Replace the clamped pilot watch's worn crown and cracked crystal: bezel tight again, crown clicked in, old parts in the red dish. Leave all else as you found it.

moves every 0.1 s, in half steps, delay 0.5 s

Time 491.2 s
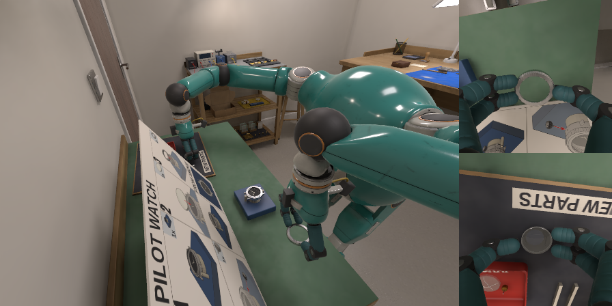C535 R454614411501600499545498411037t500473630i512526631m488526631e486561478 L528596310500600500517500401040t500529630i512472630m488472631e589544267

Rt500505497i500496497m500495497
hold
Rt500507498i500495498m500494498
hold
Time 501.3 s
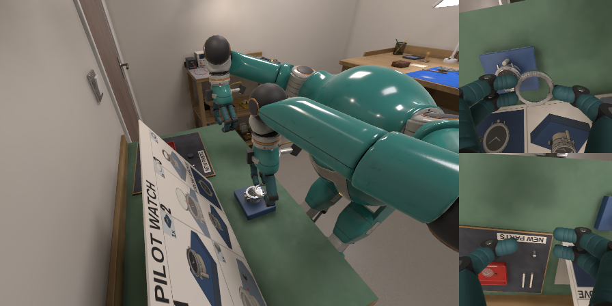C535 R489583405501600498545498411040t500471629i512528631m488528630e488546476 L514597344500600500517500401040t500528629i512472630m488472631e558544281

hold
L502512499
L502526499
L501534497
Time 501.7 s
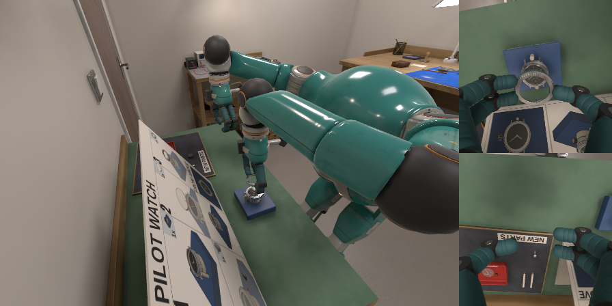C535 R489583405501600499545499411040t500471629i512528631m488528630e488546476 L510597352500600500517500401040t500528629i512472630m488472631e549544289

L499534498
L500526500
L500518500
L501512502
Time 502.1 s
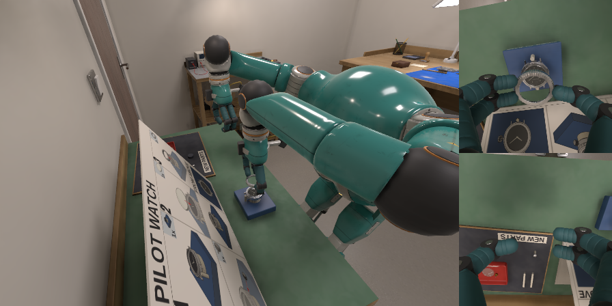C535 R489583405501600499545499410040t500471629i512528631m488528630e488546477 L510599352500600500517500401040t500528629i512472630m488472631e549544289

L501508502
L500508500
L500508500i500506499m500508497
hold
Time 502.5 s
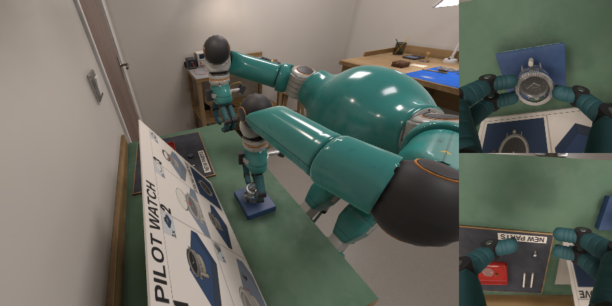C535 R489583405501600499545499410040t500471629i512528631m488528630e488546477 L510605352500600500517500401040t500528629i512472630m488472631e549548288

hold
L502502499500508500500
L501502497500516500500
L499502498500522500500
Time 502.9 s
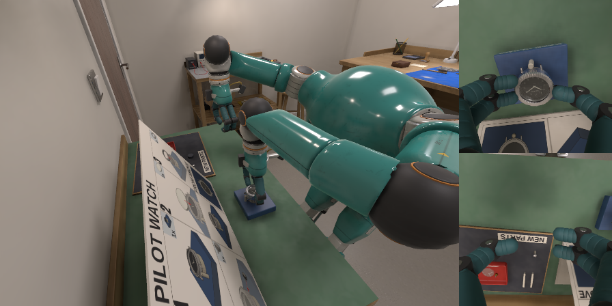C535 R489583405501600499545499410040t500471629i512528631m488528630e488546477 L510607352500600500517500401039t500528629i512472630m488472631e548549288

L499502498500528500500
L499502498500538500500
L499502498499546498500
L499500498499558498500e498500501
L499500498500572500500
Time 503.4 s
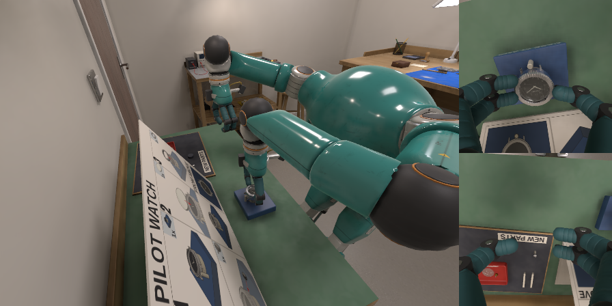C535 R489583405501600499545499410040t500471629i512528631m488528630e488546477 L510607352499600500511501401039t500528629i512472630m488472630e549549288

L497500499499590503500
L497500499498604501500
L498500501500610500500
L498502501500610500500
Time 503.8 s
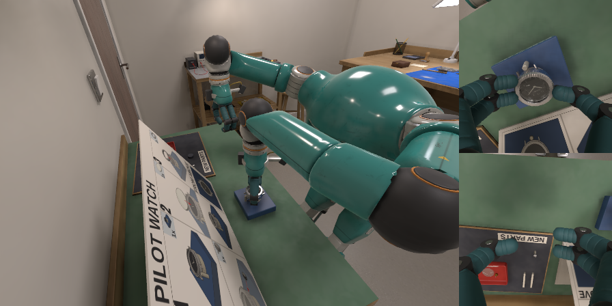C535 R489583405501600499545499410040t500471629i512528631m488528630e488546477 L510607352500600501484501401039t500528629i512472630m488472630e548550288

L498500501500610500500e497508502
L498500501500610500500
L498500501501610502500
L499500503501610502500
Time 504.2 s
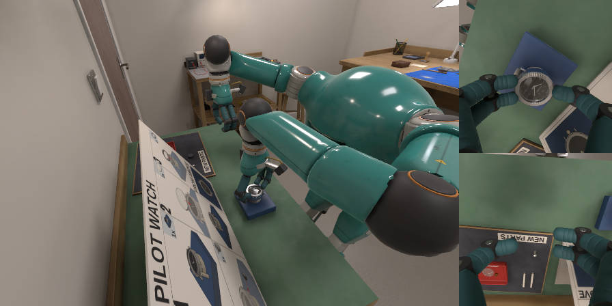C535 R489583405501600499545499411040t500471629i512528631m488528630e488546476 L510607352500600500428500431039t500528629i512472630m488472630e548552288

L499500503500612500500e497506502
L499500503500612500500
R500500500 L501500502500610500500
L501500502502610499500
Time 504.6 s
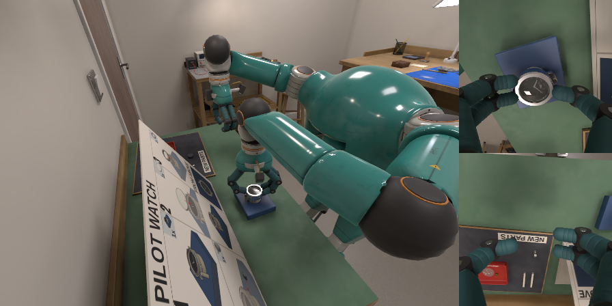C535 R489583405501600499545499410040t500471629i512528631m488528630e488546477 L509607352501600500400501506039t500528629i512472630m488472630e547555288

L501500502502610499500
L501500502501610502500e500504500
L501500502501612502500
L501500502502612499500
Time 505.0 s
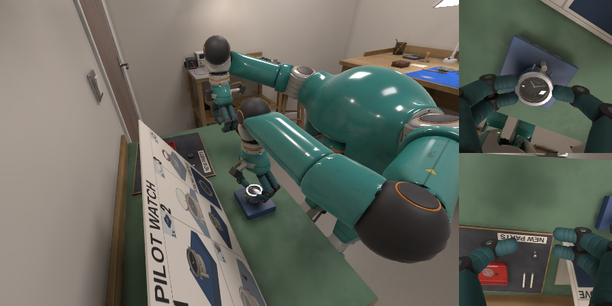C535 R489583405501600499545499411040t500471629i512528631m488528630e488546476 L509607353500600500437501578039t500528629i512472630m488472631e546557288

L501500502501610497500
L503500501500610500500
L502500499502612499500
L502500499502612499500e502502499
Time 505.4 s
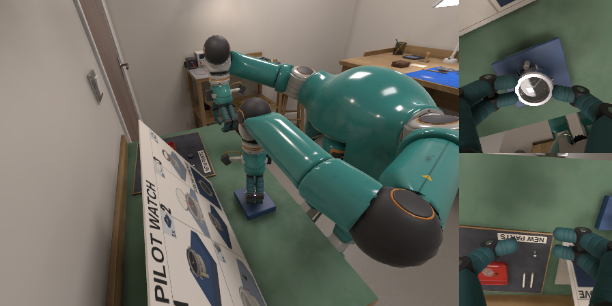C535 R489583405501600499545499410040t500471629i512528631m488528630e488546476 L510607353500600499515501599039t500528629i512472630m488472630e546559289

L502500499500610500500
L502500499500610500500
L500500500499600498500
L500500500499588498500
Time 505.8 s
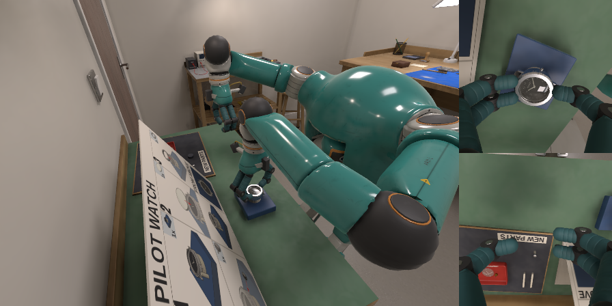C535 R489583405501600499545499410040t500471629i512528631m488528630e488546476 L510607353499600499583501556039t500528629i512472630m488472631e546561288

L500500500500572500500
L500500500500556500500
L500500500499532498500
hold
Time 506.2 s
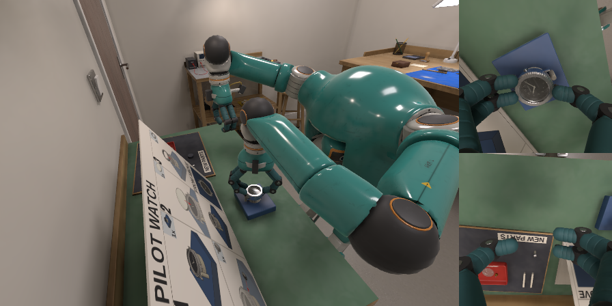C535 R489583405501600499545499410040t500471629i512528631m488528630e488546477 L510607352499600500597501477039t500528629i512472631m488472631e546562288

hold
Rm500500501 L500500500500500500500
Rt500495506i500505505m500505506
Rt500483514i500519514m500519515
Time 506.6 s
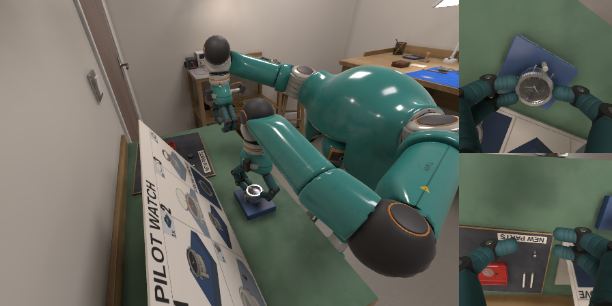C535 R489583405501600499545499410040t500471629i512528631m488528630e488546476 L510607352499600500571501429039t500528629i512472630m488472630e546564288

Rt500469517i500535516m500535516
Rt500464511i500539510m500539510
hold
Rt500483499i500513499m500513499
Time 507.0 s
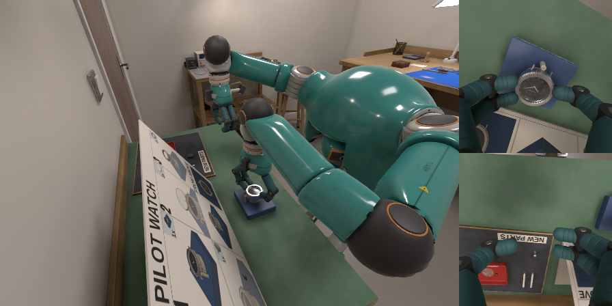C535 R489583405501600499545499410040t500471629i512528631m488528630e488546476 L510607352500600500567500426039t500528629i512472630m488472630e546564288

Rt500492498
hold
R498500501499502498500t500503499i500496500m500496500 Lt500493497i500504499m500505499
R485506502490512490500t500512500i500488500m500489500 L500498500t500498499i500502500m500502500
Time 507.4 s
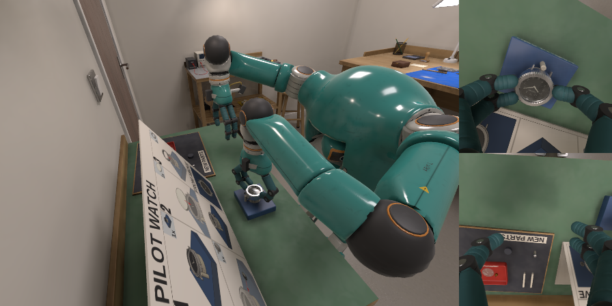C535 R489583405501600499545499410102t500442647i512561648m488561648e488546476 L510607352500600500567501426039t500528629i512472630m488472630e546564288

R468512504480524481500t500512500m500489500 L500494500t500501500i500499500m500499500
R457516509471534473500t500511499i500490499m500490499 L500492500t500502500i500498500m500498500
R452518509464540470500t500507499i500490499m500490499 L500492500500496500500t500504500i500497500m500497500
R449520508462542466500t500505500i500489500m500489500 L500496500500480500500t500505501i500495502m500495502
